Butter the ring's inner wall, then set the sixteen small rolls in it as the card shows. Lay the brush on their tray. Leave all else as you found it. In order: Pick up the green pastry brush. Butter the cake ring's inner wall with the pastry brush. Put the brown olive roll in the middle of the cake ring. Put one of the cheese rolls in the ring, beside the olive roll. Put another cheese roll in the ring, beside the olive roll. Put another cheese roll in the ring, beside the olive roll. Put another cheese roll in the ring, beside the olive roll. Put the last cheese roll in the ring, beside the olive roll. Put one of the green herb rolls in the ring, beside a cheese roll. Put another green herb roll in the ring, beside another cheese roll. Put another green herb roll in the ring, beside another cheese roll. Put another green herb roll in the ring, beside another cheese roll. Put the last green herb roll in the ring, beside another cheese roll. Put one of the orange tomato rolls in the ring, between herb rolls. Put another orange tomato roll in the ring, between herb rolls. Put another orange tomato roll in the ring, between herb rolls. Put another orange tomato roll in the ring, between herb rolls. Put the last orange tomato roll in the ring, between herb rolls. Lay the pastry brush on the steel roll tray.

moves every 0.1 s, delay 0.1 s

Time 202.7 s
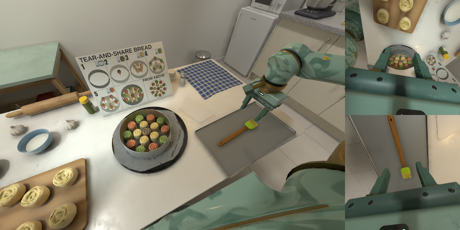C551 R576599331500600499453501589060e626533281 L389556272525596514453500588050e365525196 E477551

hold
hold
hold
hold
hold
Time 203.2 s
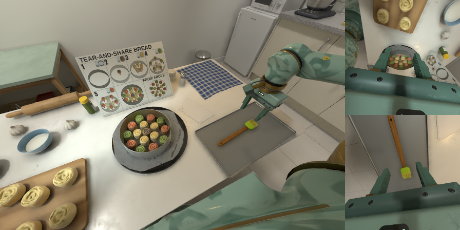C551 R576599331500600499453501589060e626533281 L389556272525596514453500588050e365525196 E477551

done
